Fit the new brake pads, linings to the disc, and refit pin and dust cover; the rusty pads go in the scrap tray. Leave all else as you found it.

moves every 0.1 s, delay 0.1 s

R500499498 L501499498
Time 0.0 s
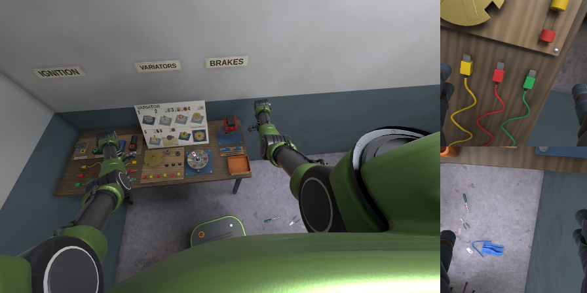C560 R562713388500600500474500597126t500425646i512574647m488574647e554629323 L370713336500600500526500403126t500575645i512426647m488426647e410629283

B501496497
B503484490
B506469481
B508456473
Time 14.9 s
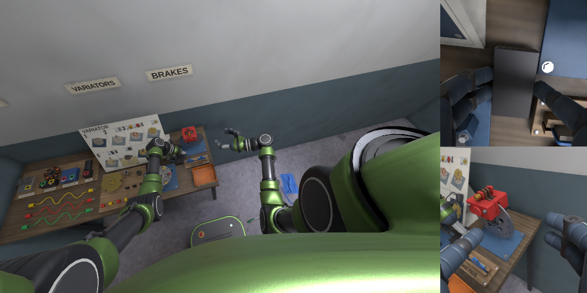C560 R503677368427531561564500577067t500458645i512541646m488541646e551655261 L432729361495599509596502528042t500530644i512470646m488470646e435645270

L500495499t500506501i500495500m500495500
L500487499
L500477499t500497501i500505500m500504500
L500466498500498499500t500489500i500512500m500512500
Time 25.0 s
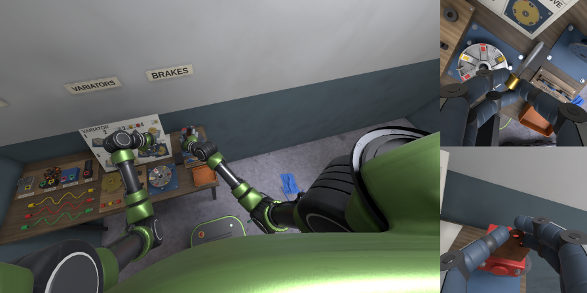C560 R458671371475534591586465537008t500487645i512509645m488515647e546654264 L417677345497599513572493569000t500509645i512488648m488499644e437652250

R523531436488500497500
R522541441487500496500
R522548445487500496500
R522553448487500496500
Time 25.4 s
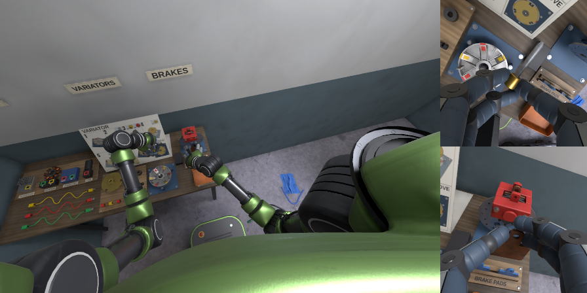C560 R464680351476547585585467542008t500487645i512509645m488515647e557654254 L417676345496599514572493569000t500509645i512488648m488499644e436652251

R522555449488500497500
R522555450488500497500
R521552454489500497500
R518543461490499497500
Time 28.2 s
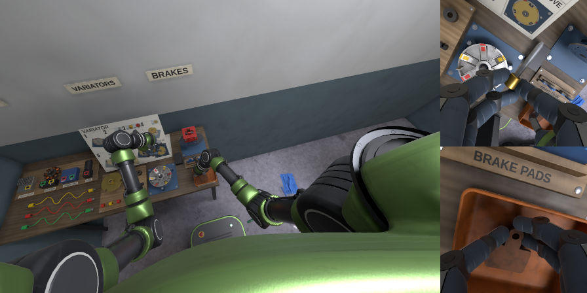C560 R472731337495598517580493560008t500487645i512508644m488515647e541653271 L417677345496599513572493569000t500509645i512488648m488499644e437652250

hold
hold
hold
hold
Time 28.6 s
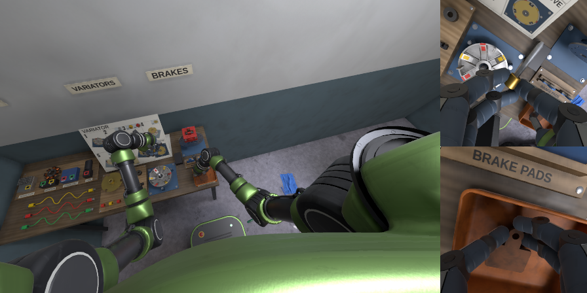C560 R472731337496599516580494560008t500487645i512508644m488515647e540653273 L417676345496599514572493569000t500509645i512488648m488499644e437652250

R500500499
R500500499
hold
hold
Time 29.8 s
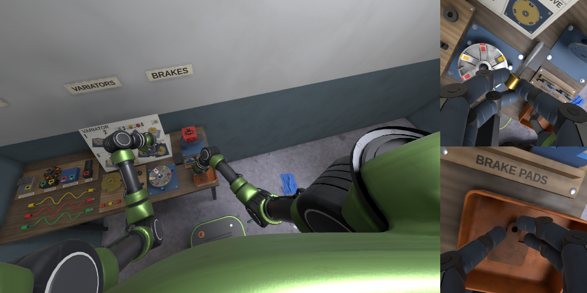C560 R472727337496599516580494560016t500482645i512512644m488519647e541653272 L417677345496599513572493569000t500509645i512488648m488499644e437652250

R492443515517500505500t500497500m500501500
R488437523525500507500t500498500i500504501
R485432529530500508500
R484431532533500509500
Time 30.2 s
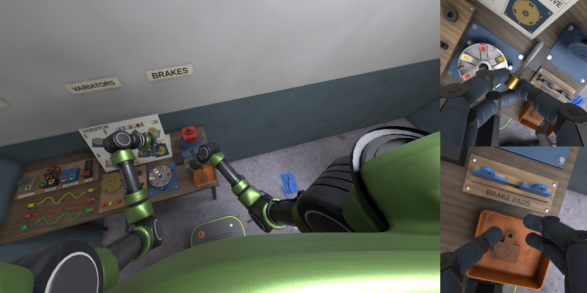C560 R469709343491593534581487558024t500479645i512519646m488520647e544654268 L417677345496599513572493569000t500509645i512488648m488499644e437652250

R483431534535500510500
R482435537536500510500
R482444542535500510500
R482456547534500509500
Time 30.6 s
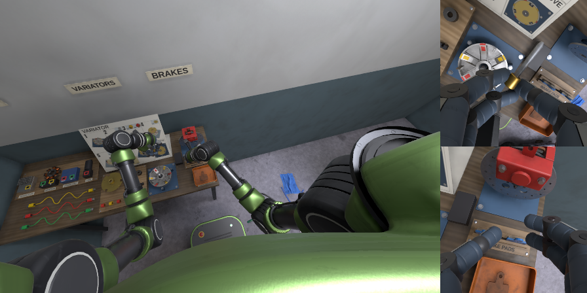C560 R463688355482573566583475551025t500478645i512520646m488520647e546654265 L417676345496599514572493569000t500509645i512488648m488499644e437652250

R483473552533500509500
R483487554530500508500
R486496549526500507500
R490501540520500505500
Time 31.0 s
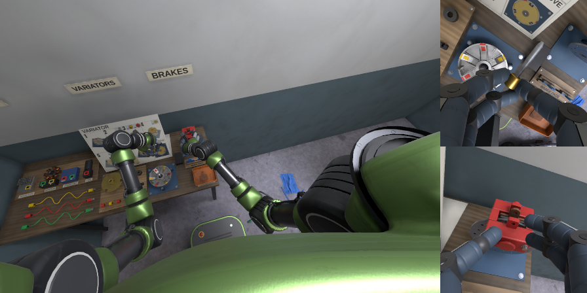C560 R457678372476545586585467541025t500478645i512520646m488520647e544654267 L417677345496599514572493569000t500509645i512488648m488499644e437652250

R494502525
R498501513507500502500
hold
hold
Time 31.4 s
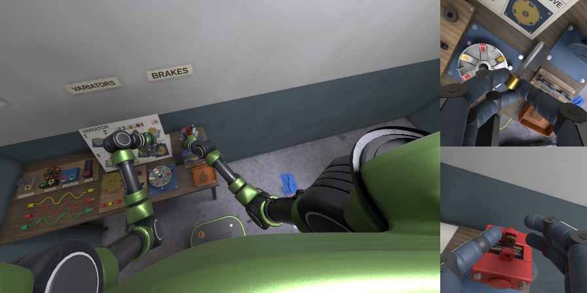C560 R455678381475531592586465536025t500478645i512520646m488520647e541654270 L417677345496599514572493569000t500509645i512488648m488499644e437652250

R501500499500500500500
hold
R501501500
R499506505
R498513510
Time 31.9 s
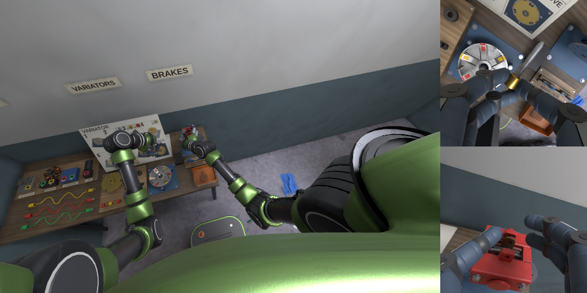C560 R455679381475531592586465536025t500478645i512520646m488520647e541653271 L417677345496599514572493569000t500509645i512488648m488499644e437652250

R497518513
R497519513
R498518508
R499515504t500504500i500497500m500496500
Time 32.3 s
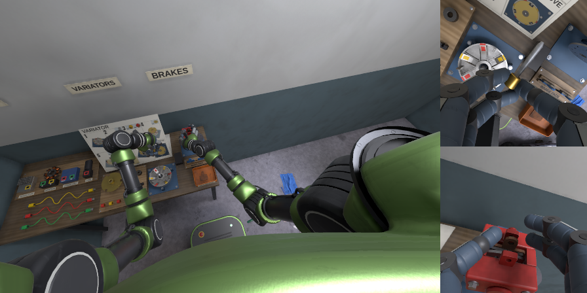C560 R454683385475531592586465536025t500478645i512520646m488520647e539653274 L417676345496599514572493569000t500509645i512488648m488499644e437652250

R500510501t500510500i500491500m500495500
R501506500i500494500
R501503499t500505500m500495500
Rt500500499m500499500
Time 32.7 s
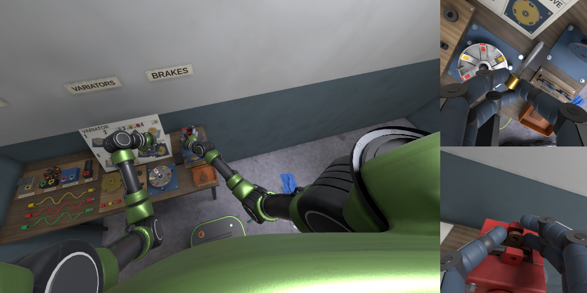C560 R454688386475531592586465536013t500485645i512514646m488517647e538652275 L417676345496599514572493569000t500509645i512488648m488499644e437652250

Rt500503498i500498499m500496498
Rt500506497i500496498m500494497
Rt500505498i500497499m500495498
Rt500502500i500499500m500498499
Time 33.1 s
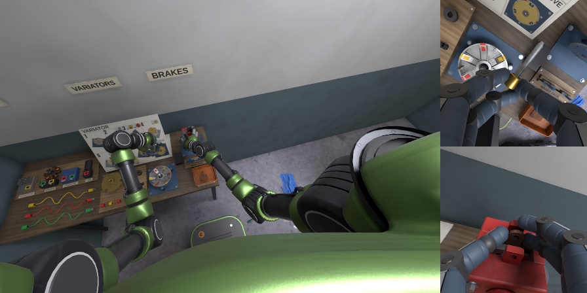C560 R454688386475531592586465536011t500486645i512512646m488516646e538652275 L417677345496599514572493569000t500509645i512488648m488499644e437652250

R501498499
R501491499
R501483499m500497499
R501471499
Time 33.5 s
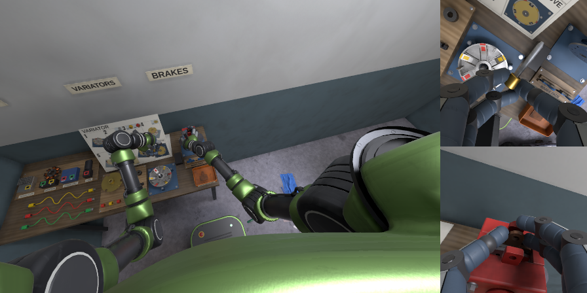C560 R454687386475531592586465536011t500486645i512512646m488516646e538652275 L417676345496599514572493569000t500509645i512488648m488499644e437652250

R501462498
R502457494t500503499m500496499
R504458488498500500500t500504499i500499500
R509470471496500499500m500495499
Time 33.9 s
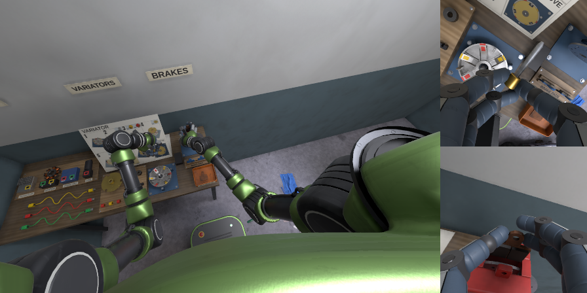C560 R454676385475531592586465536011t500486645i512512646m488516646e539653274 L417677345496599513572493569000t500509645i512488648m488499644e437652250

R514486453493500498500t500505498i500498499m500494498
R519501439491500497500t500505498i500498499m500493498
R522510434490500497500t500506498i500497499m500492498
R525521434489500497500
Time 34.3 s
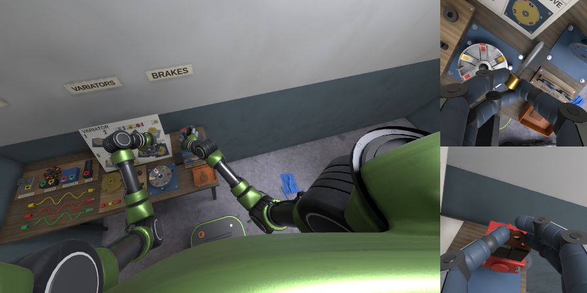C560 R458672371475539589586466539009t500488645i512510645m488516647e544654267 L417677345497599513572493569000t500509645i512488648m488499644e437652250

R527530437489500497500
R529540441489501497500m500491497
R529547445489500497500i500499500m500490497
R530551448488500497500
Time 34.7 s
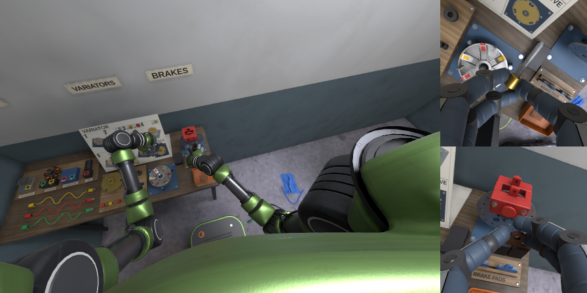C560 R466682352477550584585468543007t500488645i512508644m488517647e555655255 L417676345497599514572493569000t500509645i512488648m488499644e436652250

R530553449488500497500
R530552450489500497500
R529549453489500497500
R524541460491500497500
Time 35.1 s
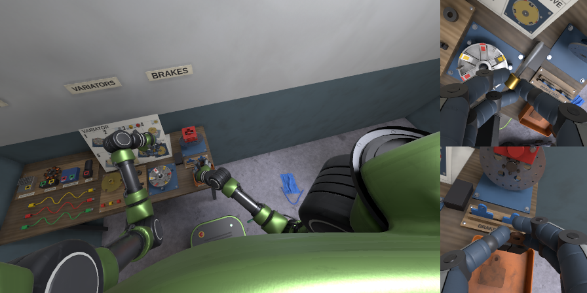C560 R475699336479561577584471546007t500488645i512507644m488516647e566653246 L417676345496599513572493569000t500509645i512488648m488499644e436652250

R519532470493500498500
R511520481
hold
hold
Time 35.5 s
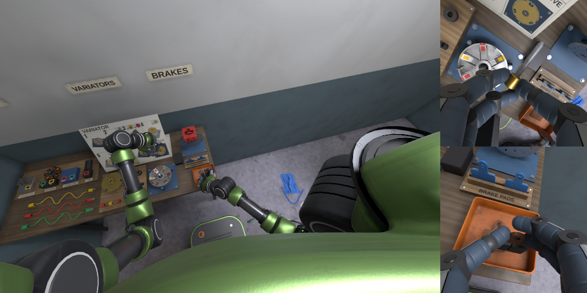C560 R481709327480566572583472548007t500488645i512507644m488516647e572651242 L417676346496599514572493569000t500509645i512488648m488499644e436652251

R501500498
hold
hold
hold
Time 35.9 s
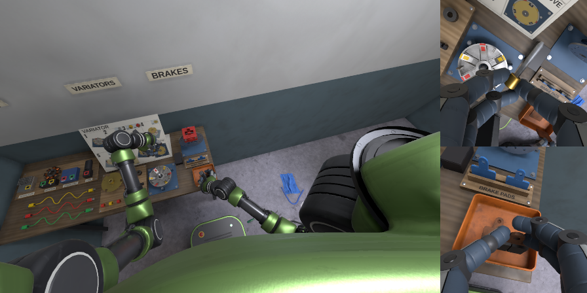C560 R481709326480567572583472549007t500488645i512507644m488516647e573650242 L417677346496599514572493569000t500509645i512488648m488499644e436652251

R501509499
R501518500
R500526501499500500500
R499528503496500499500
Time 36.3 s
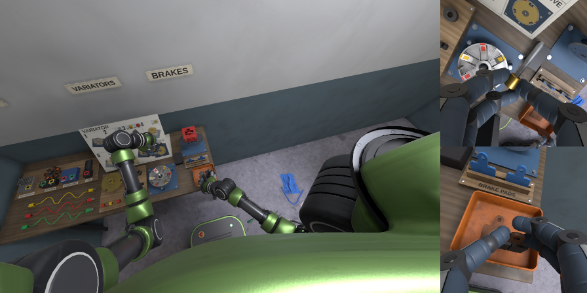C560 R481713326480567572583472549007t500488645i512507644m488516647e573651242 L417676346496599514572493569000t500509645i512488648m488499644e436652251

R497524509489500497500
R495518516482500495500
R494513522476500493500
R494511524472500492500
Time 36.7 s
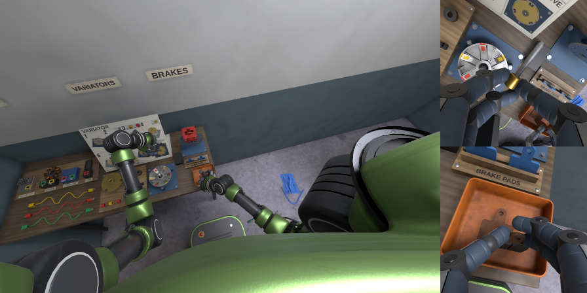C560 R480720330482575563582476552007t500488645i512507644m488516647e567652245 L417676346496599514572493569000t500509645i512488648m488499644e436652251

R495514523470500491500m500489496
R494515522470500492500
R495516518471500492500
R497516514473500493500
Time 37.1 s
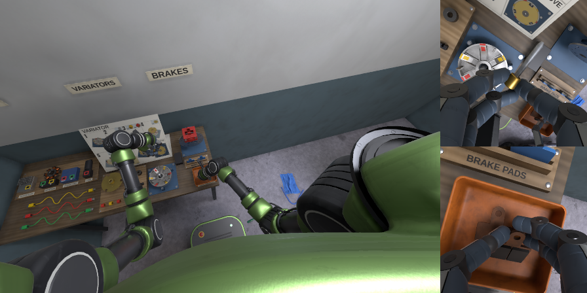C560 R478726336490593536580486558007t500488645i512507645m488516647e552655257 L417677346496599514572493569000t500509645i512488648m488499644e437652250

R498511509481500495500
R499506505489500497500
hold
hold
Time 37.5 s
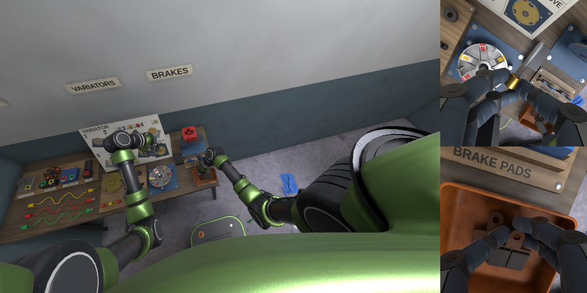C560 R478730338495599517580494560007t500488645i512508645m488516647e543654270 L417677345496599513572493569000t500509645i512488648m488499644e437652250

hold
hold
R501499499t500504499m500492497
Rt500501500m500497499
R501498499t500499500i500501500m500501500
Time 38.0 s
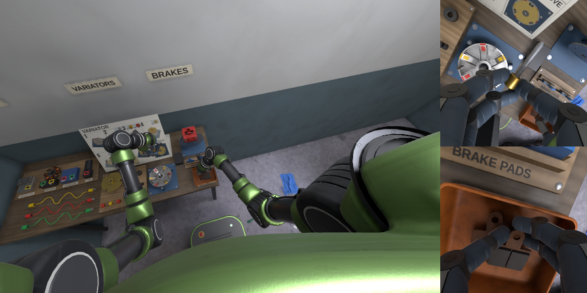C560 R477730339496599516580494560007t500488645i512507645m488516647e542654272 L417677345496599514572493569000t500509645i512488648m488499644e437652250

R501496499t500498500i500503500m500502500
R501487499t500497499i500504500m500503500
R500476499501499500500t500496500i500505501m500504500
R499468502504494498500t500493500i500509501m500505500
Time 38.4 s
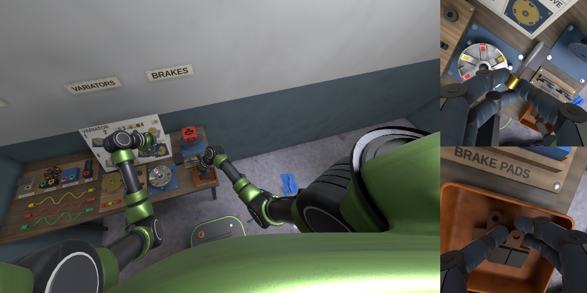C560 R478728339496599516580494560012t500485645i512510645m488519647e543654271 L417676345496599514572493569000t500509645i512488648m488499644e437652250

R497464505509487496500i500508501m500502499
R495466509517476492500i500507501
R493469513524466490500i500504501m500499500
R492473515528459487500m500499500
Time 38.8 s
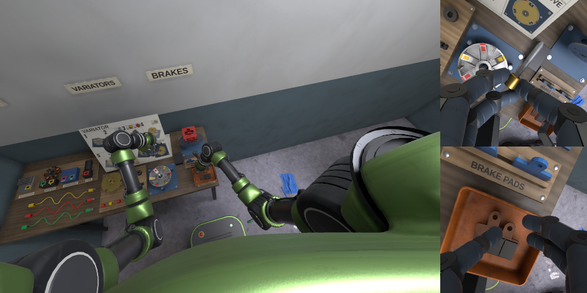C560 R477717341497596526568483571024t500479645i512518646m488521646e543654270 L417677345496599513572493569000t500509645i512488648m488499644e436652250

R492476516529456486500
R493479516528454484500i500501500
R493482515526453481500
R494485513523452478500
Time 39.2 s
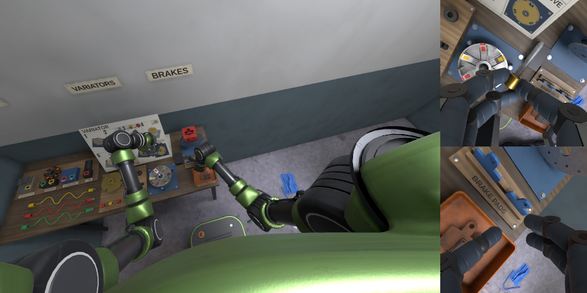C560 R474710347492585553525451583025t500479645i512520646m488521647e542654269 L417677345496599514572493569000t500509645i512488648m488499644e437652250

R496489512519452475500
R497493510515453471500
R498497508511454468500
R499499506508455466500
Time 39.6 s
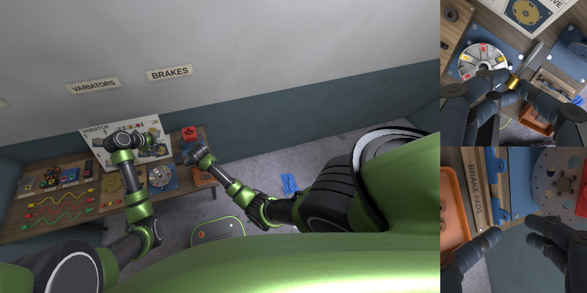C560 R472706351483576563468435569025t500479645i512520646m488521647e540654269 L417676345496599514572493569000t500509645i512488648m488499644e437652250

R500500505506455465500
R501501505503455465500
R501502505500454466500
R501502506497454467500
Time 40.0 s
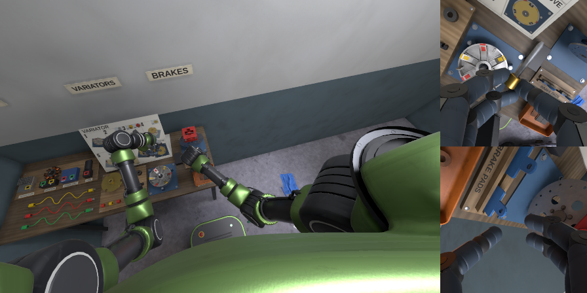C560 R472706353481579559419454536025t500479645i512520646m488521647e536653272 L417677345496599514572493569000t500509645i512488648m488499644e437652250

R502503506493454467500
R502504506489453469500
R502506507485453471500
R501507508478455474500
